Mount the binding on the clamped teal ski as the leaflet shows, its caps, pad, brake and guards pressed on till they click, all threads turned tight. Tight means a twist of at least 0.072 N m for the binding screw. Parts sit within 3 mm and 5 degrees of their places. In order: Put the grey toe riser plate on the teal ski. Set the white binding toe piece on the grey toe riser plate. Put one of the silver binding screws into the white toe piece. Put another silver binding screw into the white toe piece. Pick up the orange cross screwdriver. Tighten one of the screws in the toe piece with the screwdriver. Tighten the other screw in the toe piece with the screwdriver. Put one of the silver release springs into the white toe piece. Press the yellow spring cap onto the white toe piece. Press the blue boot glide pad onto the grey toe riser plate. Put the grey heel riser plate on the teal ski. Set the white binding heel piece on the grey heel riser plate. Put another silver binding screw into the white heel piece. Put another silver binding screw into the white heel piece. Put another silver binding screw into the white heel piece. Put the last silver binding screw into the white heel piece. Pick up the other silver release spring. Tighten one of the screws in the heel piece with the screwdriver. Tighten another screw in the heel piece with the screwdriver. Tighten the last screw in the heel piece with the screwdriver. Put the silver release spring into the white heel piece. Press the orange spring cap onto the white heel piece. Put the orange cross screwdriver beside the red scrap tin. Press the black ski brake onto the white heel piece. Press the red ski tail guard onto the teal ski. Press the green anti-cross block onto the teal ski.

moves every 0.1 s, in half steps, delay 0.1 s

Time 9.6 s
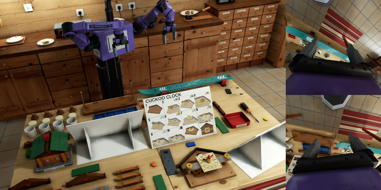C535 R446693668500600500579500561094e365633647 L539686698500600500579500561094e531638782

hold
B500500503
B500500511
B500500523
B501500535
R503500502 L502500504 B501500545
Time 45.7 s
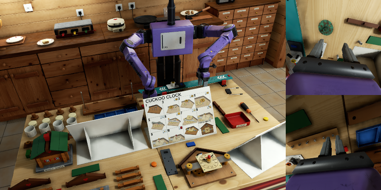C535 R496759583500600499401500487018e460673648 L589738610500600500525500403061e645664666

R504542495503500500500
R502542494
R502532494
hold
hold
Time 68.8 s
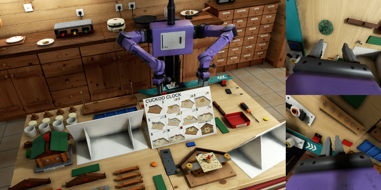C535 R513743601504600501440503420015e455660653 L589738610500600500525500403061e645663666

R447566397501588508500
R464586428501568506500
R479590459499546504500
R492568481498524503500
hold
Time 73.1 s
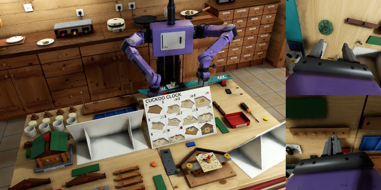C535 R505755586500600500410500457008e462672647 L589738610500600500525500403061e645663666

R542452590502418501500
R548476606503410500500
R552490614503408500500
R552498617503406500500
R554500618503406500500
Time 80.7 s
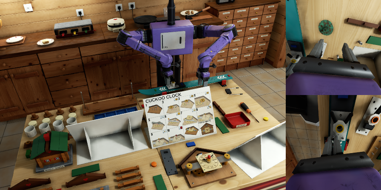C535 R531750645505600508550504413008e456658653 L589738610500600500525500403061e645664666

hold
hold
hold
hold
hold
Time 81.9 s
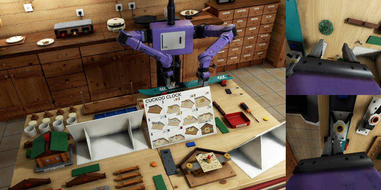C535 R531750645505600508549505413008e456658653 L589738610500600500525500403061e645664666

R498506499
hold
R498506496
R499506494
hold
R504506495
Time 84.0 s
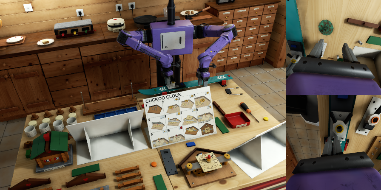C535 R531750644505600508549505413008e456658653 L589738610500600500525500403061e645664666

R498506503
R494506501
R496506499
R499506494
hold
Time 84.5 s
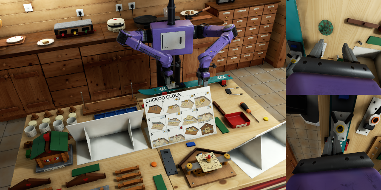C535 R531750645505600508550504413008e456658654 L589738610500600500525500403061e645664666

hold
hold
hold
R501508496
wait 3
R501510496
R502510494
hold
R499508494
R498508496
hold
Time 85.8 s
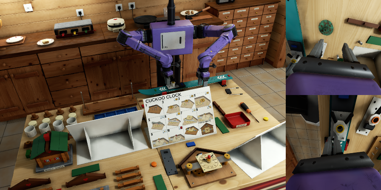C535 R531750645505600509550505413008e456658653 L589738610500600500525500403061e645664666

R500510497
R501508498
hold
R501510498
hold
R504508498
R505508496
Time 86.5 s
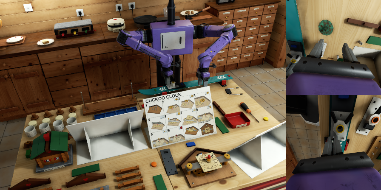C535 R531750645505600508549505413008e456658653 L589738610500600500525500403061e645664666

R504510495
hold
R502508494
R500508493
R499508492
hold
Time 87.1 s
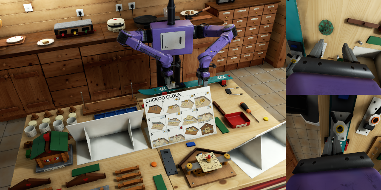C535 R531750645505600509550505413008e456658653 L589738610500600500525500403061e645664666

R495510494
hold
R494508498
R494508498
R494510501
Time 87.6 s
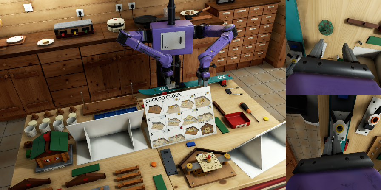C535 R531750644505600508550504413008e455658654 L590738610500600500525500403061e645664666

R496510502
R496508505
R498508506
R501510506
hold
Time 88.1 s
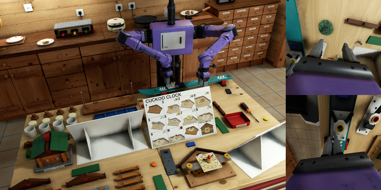C535 R530750645505600508549504413008e455658654 L589738610500600500525500403061e645664666

R500508500
R500506500502502501500
R498506499
R500508497500502500500
R500510497
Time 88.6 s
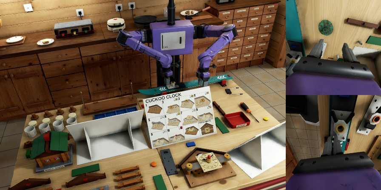C535 R530751645505600507549504413008e455658654 L589738610500600500525500403061e645664666

R501510498498500499500
R501508498497500500500
R502508497497500500500
R501510496
R501510496498500499500
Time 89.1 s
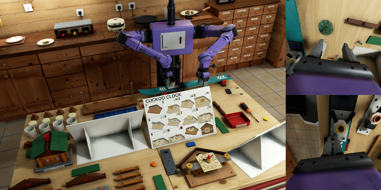C535 R530752645505600506549503413008e456658653 L589738610500600500525500403061e645664666

R501510496
R501510496
R501510496497500500500
R500512497
R500510497
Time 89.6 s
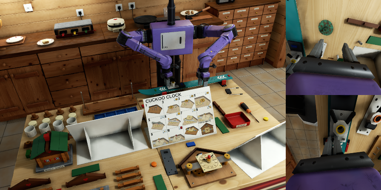C535 R530754645506600505548501413008e456659653 L589738610500600500525500403061e645664666

R500512497
R500514497
R500512497
R500510497500502500500
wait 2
R501504496
hold
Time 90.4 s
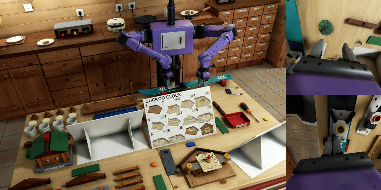C535 R530754645506600504548501412008e456659653 L589738610500600500525500403061e645664666

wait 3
R501502496
R501500496
hold
hold
R501500496500500500510 L500504497
R501500496500500500507
hold
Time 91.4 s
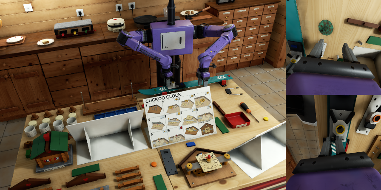C535 R530753644506600504548501412016e456659653 L589738610500600500525500403061e645664666

hold
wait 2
R498472499498500503500 L533510480502520494481
R498440499495500506500 L566518462502540487500
R498420499494500508500 L598526446502558481500
R500424500496500509500 L614530438500566477500e524522511
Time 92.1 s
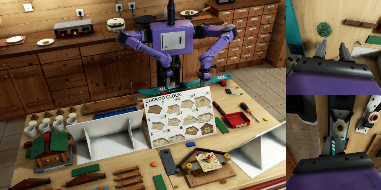C535 R530749644504600502548500412015e455656654 L593739608503600500516500401042e645665666

R500448500 L622530434498572476500e530530513
L623530430497574475500
L625530427494574475500
R500500497 L624530426490574477500
L624530426487576478500
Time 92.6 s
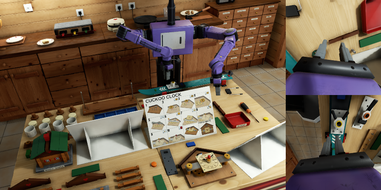C535 R530739645500600500548500412015e455650657 L618744595518598494467500406042e648672666

L622530424484576478500e549528535
L621528423483576480500e549530537
L619528422480574483500e550534540
L619530422478574486500
L615530424477574488500
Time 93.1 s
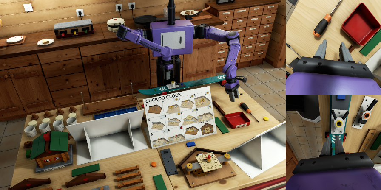C535 R530738645500600500548500412015e455650657 L645751579522593471420500440042e655681671

L600532430478566489500
L581532443480554490500
L552526461486534495500
hold
L511506486496506499500
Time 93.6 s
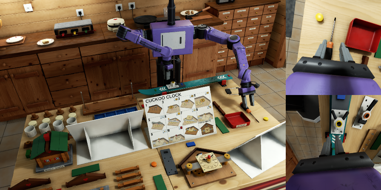C535 R530738645500600500548500412015e455650657 L662756569513587453403500475042e657688673

L504502491
hold
hold
L502506494
L502512494
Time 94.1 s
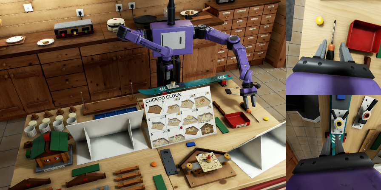C535 R530738645500600500548500412015e455650657 L663756568512586451403500476042e657688673

L502516494
L503518492500502500500
L503520492
L502520494
L502520494
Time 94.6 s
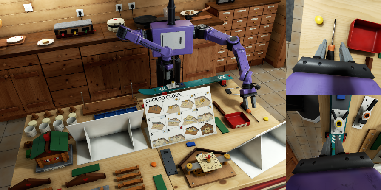C535 R530738645500600500548500412015e455650657 L663759568512586451403500477042e656689673

L505518494
L505518494502502501500
L505520494
L503520492
L505520494
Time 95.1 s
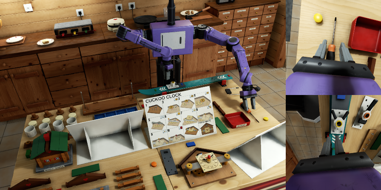C535 R530738645500600500548500412015e455650657 L663762568511587451402500478042e655690672

L503520492
L502520494
L502518494
L503518492
L503518492
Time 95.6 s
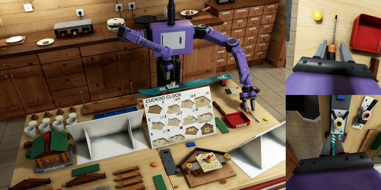C535 R530738645500600500548500412015e455650657 L663765568511587451402500478042e654692671

L503520492
L503520492
hold
hold
hold
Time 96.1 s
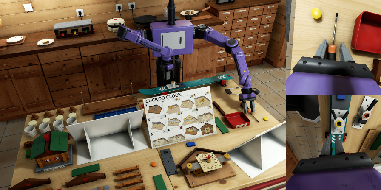C535 R530738645500600500548500412015e455650657 L663768568511587451402500478042e653693671

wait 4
L505504494
hold
hold
hold
L503506492500500500460
L503506492500500500460
L502506494500500500469
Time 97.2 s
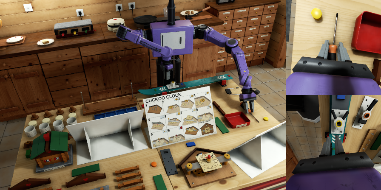C535 R530738645500600500548500412015e455650657 L663768568511587451402500478026e653693671

hold
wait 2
R508470486508510483537 L502468494e532476524
R517434475517522465500 L502430494
R523398460521532446500 L502388494
R525382454523538437500 L494372498503498500500
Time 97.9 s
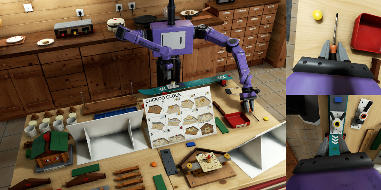C535 R531734643508600504544500410048e451651659 L663763568511587451403500478026e655691672

R527372448522540431500 L476374512507488500500
R528370446517540430500 L457390527515474504500e528436529
R526380449514536435500 L428418546520464507500e520438523
R521398456508532446500 L406442562523456510500e512444517
R513432470505520464500 L390464570524454511500e506452512
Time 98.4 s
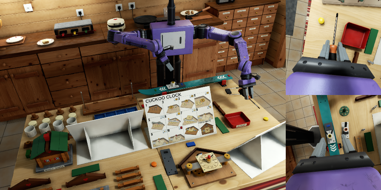C535 R537708634553584508517499402052e435659668 L657739572514589458406499467026e659679675

L383478575524452511500
L380486575525452514500
L379488577524452515500
L376488577522454517500
L375486576521454518500e487460498
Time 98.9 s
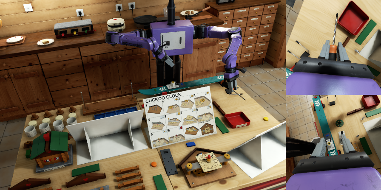C535 R538700631566575505508499400052e431662670 L633733588517596477422499438026e657671674

R500502497 L372486576520452520500e488466499
L372486576517452520500
L373486575516452522500
L373486575516452522500
L372486573515452524500
